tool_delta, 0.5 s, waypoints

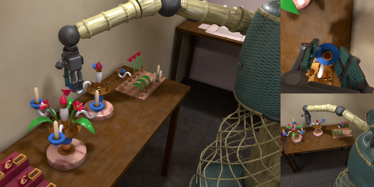R -243 690 1145, 5 100 1, -65 2 76, 50. Base. Camera 885, 4 53 85, 100 -8 0

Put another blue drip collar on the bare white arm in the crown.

R500500500498501500511 B500500500
